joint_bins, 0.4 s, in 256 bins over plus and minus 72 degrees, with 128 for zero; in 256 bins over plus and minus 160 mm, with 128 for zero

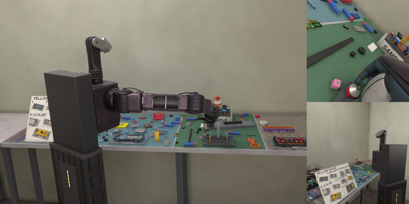R joints 86 59 -109 78 117 -35 -37, 555 -287 25, 0 3 -100, 77 64 2, 18, tips 13 18 105, 13 61 106, 6 36 62, -8 35 55, -18 33 49. Torso joints 609. Base. Camera -849 -1158 669, 72 64 -26, 65 -75 -5

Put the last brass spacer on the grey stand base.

136 130 128 133 123 122 137 58 128 128 128 128 128 128 128 129 129 128 127 129 128 128 128 128 128 128 128
